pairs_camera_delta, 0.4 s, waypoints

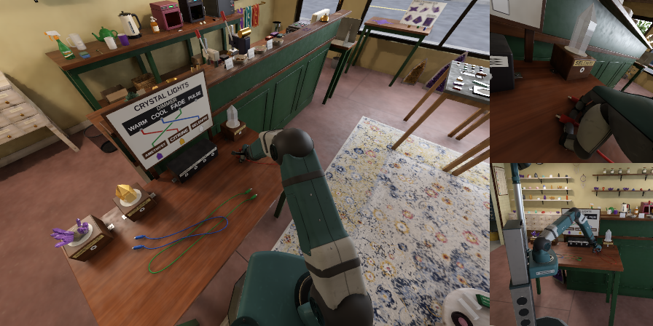R -23 -27 993, -34 54 77, 15 -77 62, 2, tips 18 33 106, 19 56 108, 6 44 69. Base. Camera 1577, 0 -62 -78

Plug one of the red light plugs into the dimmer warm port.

position x=-10 y=-12 z=-39 rotation rx=-3.0 ry=-0.4 rz=+2.8 grip=-2 thumb thumb_x=+0 thumb_y=+1 thumb_z=-1 index index_x=+1 index_y=-3 index_z=-1 middle middle_x=+0 middle_y=+0 middle_z=-5 | base forward=+0 left=+0 turn_left=+0.0
